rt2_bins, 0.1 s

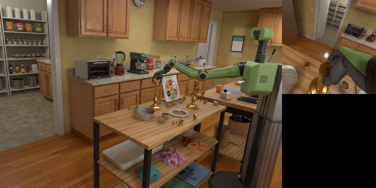R 792 -290 258, 19 24 -95, 79 -61 0, 54, tips 16 10 124, 24 78 125, 6 80 125, -10 43 56. Base. Camera 917 1571 640, 1 -97 -26, -100 -2 5

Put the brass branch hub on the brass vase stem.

0 128 128 125 128 128 128 152 128 128 128 128 128 128 128 128 128 128 128 128 128 128 128
